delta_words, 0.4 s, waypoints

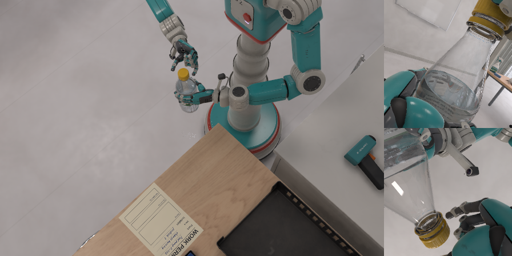R -84 926 560, -28 -16 -95, 96 0 -28, 33, tips 10 2 82, 10 61 83, 4 29 48, -6 27 43, -14 26 39. L -85 1017 566, -67 12 73, 74 3 68, 52, tips 10 -7 83, 13 -71 77, 3 -67 84, -9 -70 80, -20 -72 65. Camera 1155, -6 92 39, 100 7 0

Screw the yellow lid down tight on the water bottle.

R left 1 down 1 near 2 ccw 27 open 1t501500500i500500500m500500500r500500500l500500500 L right 5 near 1 cw 24 close 15t499464489i501505502m501518498r501506501l501502501
